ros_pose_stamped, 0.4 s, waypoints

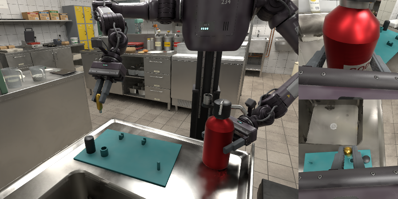R 563 -355 1087, 67 -8 -73, -12 -99 0, 16. L 511 11 946, 63 -75 -17, -77 -64 0, 84. Base. Camera 1043 -62 1299, -89 -24 -38, -25 97 -3
right_pose: {position: {x: 0.5629, y: -0.3551, z: 1.0868}, orientation: {x: 0.929, y: -0.056, z: 0.364, w: 0.023}}
right_gripper: {position: 0.0163}
left_pose: {position: {x: 0.5115, y: 0.0106, z: 0.9460}, orientation: {x: 0.693, y: -0.324, z: 0.584, w: 0.271}}
left_gripper: {position: 0.0841}
base: {forward: 0.0000, left: 0.0000, turn_left: 0.000}

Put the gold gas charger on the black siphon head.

right_pose: {position: {x: 0.5405, y: -0.2680, z: 1.1468}, orientation: {x: 0.932, y: 0.019, z: 0.362, w: -0.004}}
right_gripper: {position: 0.0066}
left_pose: {position: {x: 0.5111, y: 0.0113, z: 0.9460}, orientation: {x: 0.692, y: -0.324, z: 0.582, w: 0.278}}
left_gripper: {position: 0.0601}
base: {forward: 0.0003, left: -0.0003, turn_left: 0.000}
